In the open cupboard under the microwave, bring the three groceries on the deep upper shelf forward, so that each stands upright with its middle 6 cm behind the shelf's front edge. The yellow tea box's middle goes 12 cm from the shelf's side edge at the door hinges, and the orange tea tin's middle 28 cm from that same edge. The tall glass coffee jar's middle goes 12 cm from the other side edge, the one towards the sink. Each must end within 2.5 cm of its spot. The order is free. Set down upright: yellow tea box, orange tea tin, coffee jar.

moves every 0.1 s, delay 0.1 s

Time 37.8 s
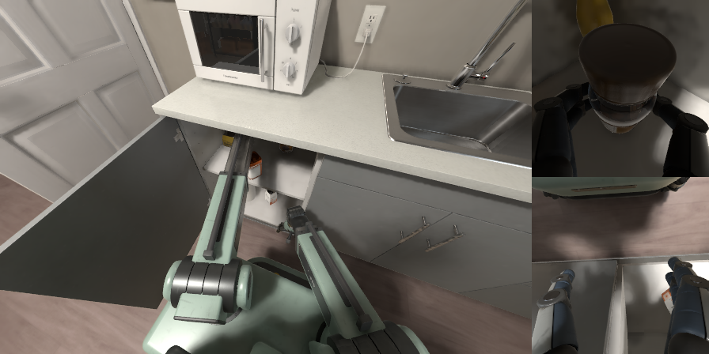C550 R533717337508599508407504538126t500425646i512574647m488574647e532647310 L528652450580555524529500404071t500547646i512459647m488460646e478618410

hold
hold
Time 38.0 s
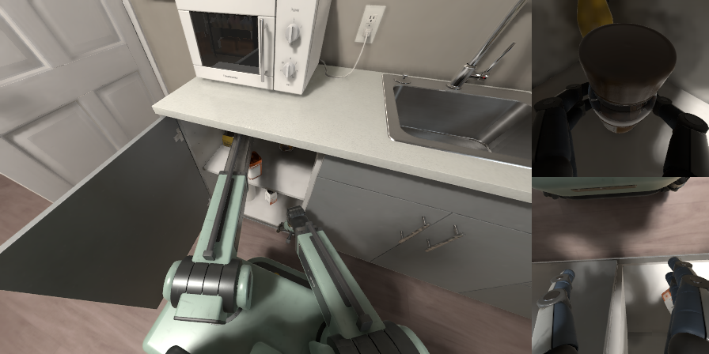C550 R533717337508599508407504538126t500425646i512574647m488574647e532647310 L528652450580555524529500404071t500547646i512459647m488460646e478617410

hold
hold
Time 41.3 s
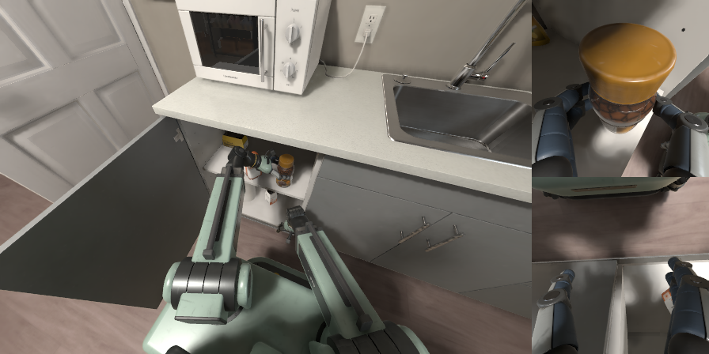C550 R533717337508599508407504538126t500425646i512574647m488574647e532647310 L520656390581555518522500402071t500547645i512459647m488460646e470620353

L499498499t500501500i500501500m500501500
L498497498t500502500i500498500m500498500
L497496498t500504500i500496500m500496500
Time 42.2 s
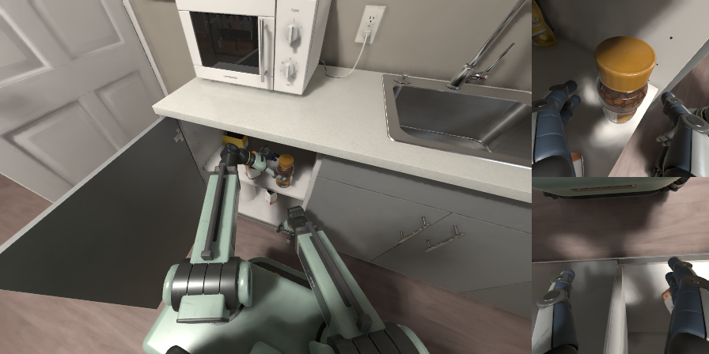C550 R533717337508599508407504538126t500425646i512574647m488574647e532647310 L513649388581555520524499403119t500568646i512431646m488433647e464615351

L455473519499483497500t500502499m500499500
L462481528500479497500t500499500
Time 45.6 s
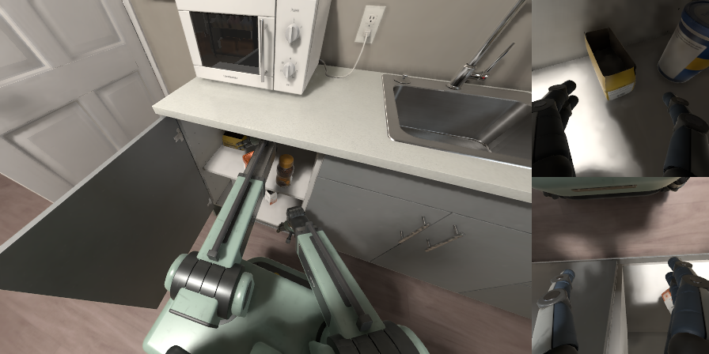C550 R533717337508599508407504538126t500425646i512574647m488574647e532647310 L475659448446562558573500568122t500570646i512431646m488431646e501620389

hold
L503501500498495499500t500488500i500512500m500512500
L505503501497490497500
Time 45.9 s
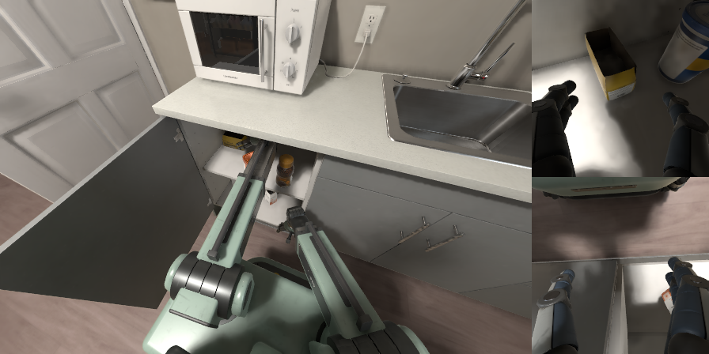C550 R533717337508599508407504538126t500425646i512574647m488574647e532647310 L475659448446562558573500568122t500570646i512431646m488431646e501620389

L500506505496485496500t500490500i500511500m500511500
L490509511495483495500t500495499
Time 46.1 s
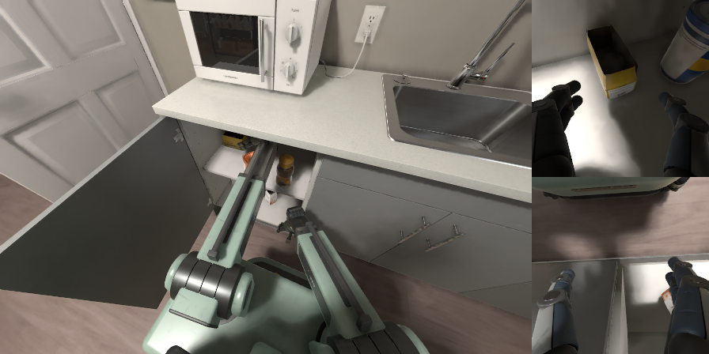C550 R533717337508599508407504538126t500425646i512574647m488574647e532647310 L476660448444563554570500572104t500561646i512440647m488440647e503620391

L474511519495485494500t500504500
L463513526495489493500t500503500
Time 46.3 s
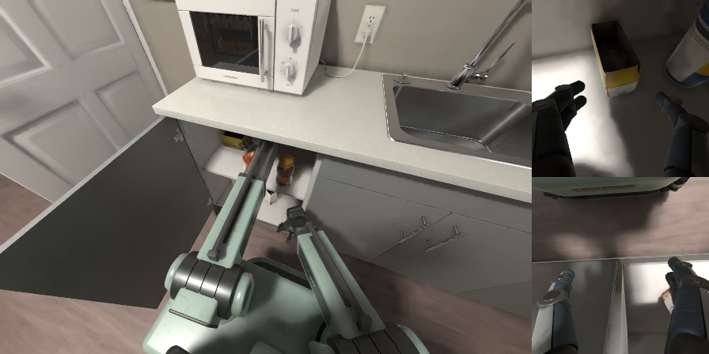C550 R533717337508599508407504538126t500425646i512574647m488574647e532647310 L475661449441566547562500578097t500557646i512444647m488444647e504620397

L459512526496494494500t500499500
L463511524497498495500t500498500i500502500m500502500
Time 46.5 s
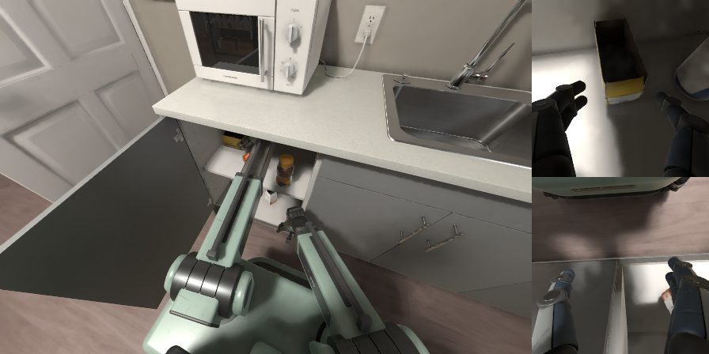C550 R533717337508599508407504538126t500425646i512574647m488574647e532647310 L467664454441571539555500584099t500560646i512444647m488444647e496620408

L471509518498500497500t500494500i500505500m500505500
L479507513499500498500t500497500i500502500m500502500
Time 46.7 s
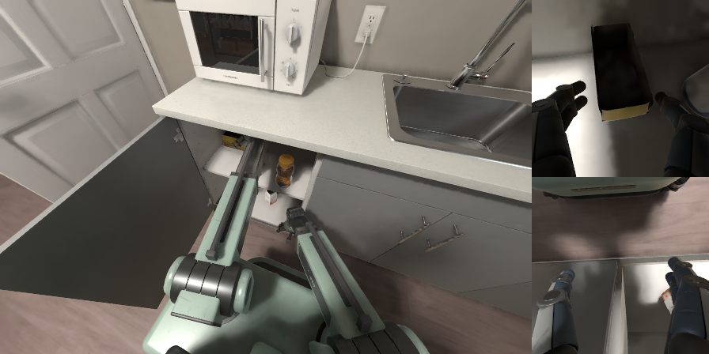C550 R533717337508599508407504538126t500425646i512574647m488574647e532647310 L462666458442572537554500584096t500558646i512445647m488445647e493620410

L489504507t500499500i500499500m500499500
L495501503500500499500
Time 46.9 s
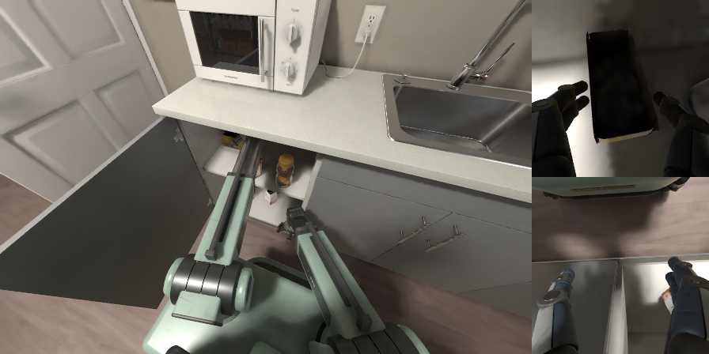C550 R533717337508599508407504538126t500425646i512574647m488574647e532647310 L457668461443574536554500584091t500555646i512447647m488447647e488621414

hold
L500499500
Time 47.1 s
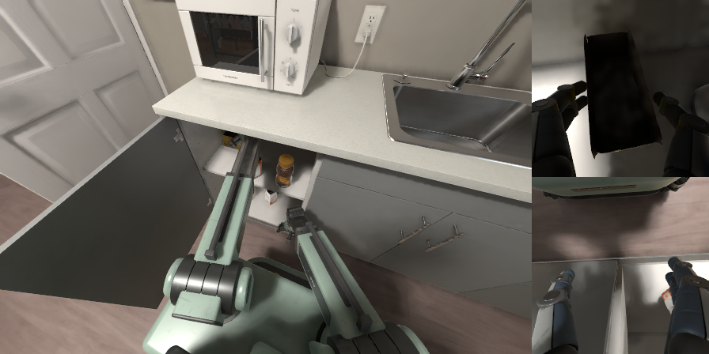C550 R533717337508599508407504538126t500425646i512574647m488574647e532647310 L457668461443574536554500584093t500556646i512446647m488446647e488621414

hold
hold
Lt500488500i500512500m500512500
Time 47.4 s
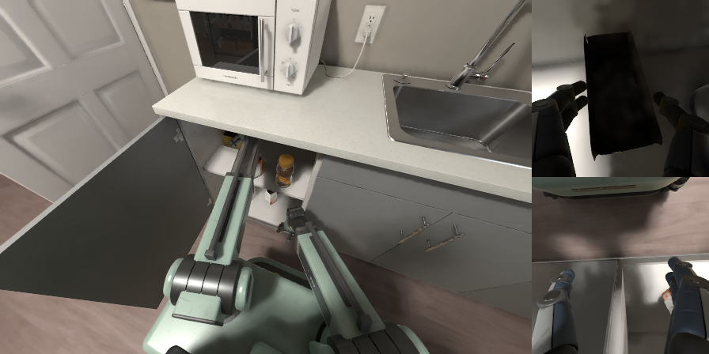C550 R533717337508599508407504538126t500425646i512574647m488574647e532647310 L457668461444574536554500584094t500556646i512446647m488446647e488621414

hold
Li500512500m500512500
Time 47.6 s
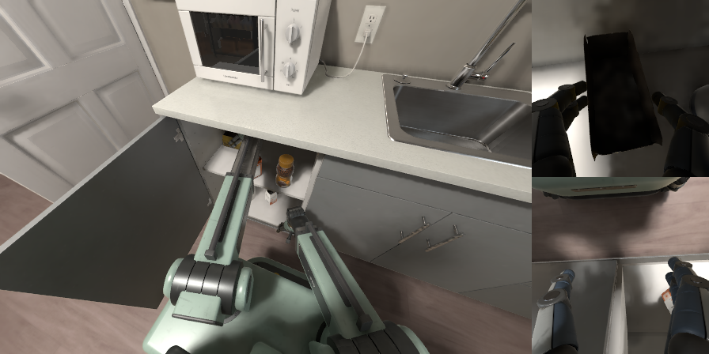C550 R533717337508599508407504538126t500425646i512574647m488574647e532647310 L457668461444574536554500584078t500548646i512453647m488454647e488621414

Lt500495499i500499500m500512500
Lt500496500m500512500
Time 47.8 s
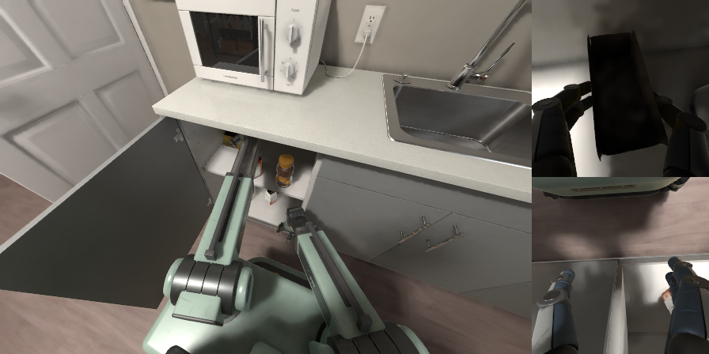C550 R533717337508599508407504538126t500425646i512574647m488574647e532647310 L457668461444574536554500584071t500545646i512456647m488458647e488621414

L500499500t500495500m500511500
Lt500504500i500501500m500501500
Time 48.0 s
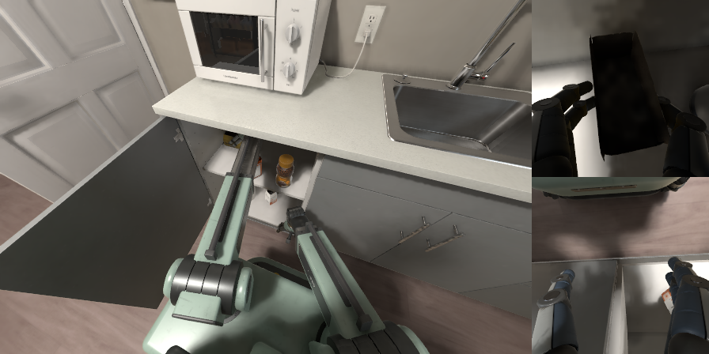C550 R533717337508599508407504538126t500425646i512574647m488574647e532647310 L457668461444574536554500584068t500544646i512453647m488463647e488621414

Lt500501500i500505500m500502500
Lt500496500i500508500m500504499
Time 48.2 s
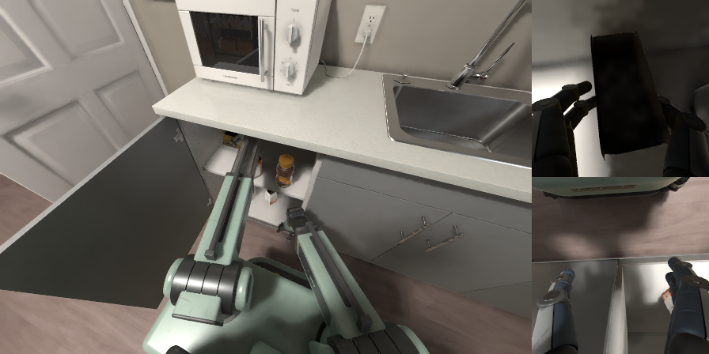C550 R533717337508599508407504538126t500425646i512574647m488574647e532647310 L457668461444574536554500584070t500545646i512453647m488463647e488621414

Lt500492500i500508500m500506499
hold
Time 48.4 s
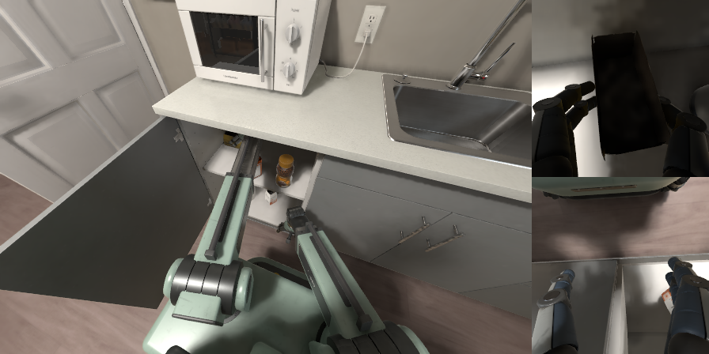C550 R533717337508599508407504538126t500425646i512574647m488574647e532647310 L457668461444574536554500584066t500544646i512458647m488464647e488621414

Lt500491499i500507499m500509499
L500497499t500491499m500510499
L500494498
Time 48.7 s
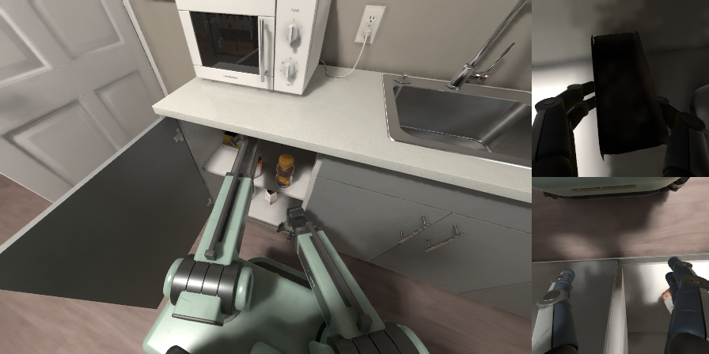C550 R533717337508599508407504538126t500425646i512574647m488574647e532647310 L457668461444574536554500584063t500542646i512460647m488464647e488621414

L500489498
L499485497
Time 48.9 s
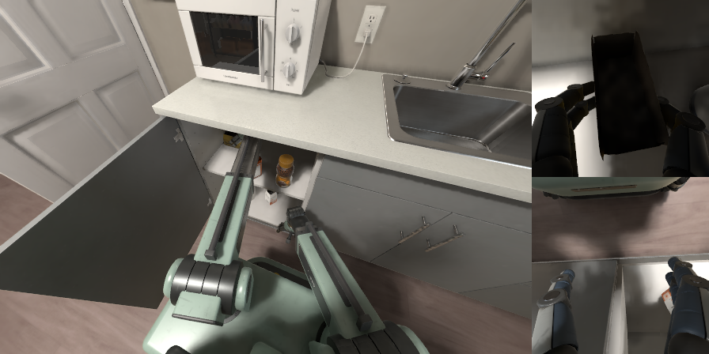C550 R533717337508599508407504538126t500425646i512574647m488574647e532647310 L457667461444574536554500584063t500542646i512460646m488464647e488621414

L499486498
L500491498
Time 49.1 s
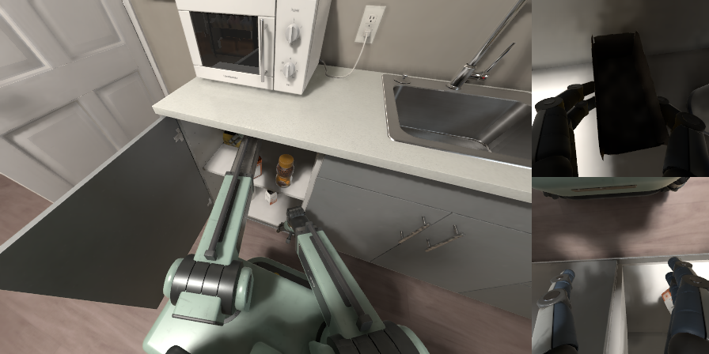C550 R533717337508599508407504538126t500425646i512574647m488574647e532647310 L456664460444574536554500584063t500542646i512460646m488464647e487618413

hold
hold
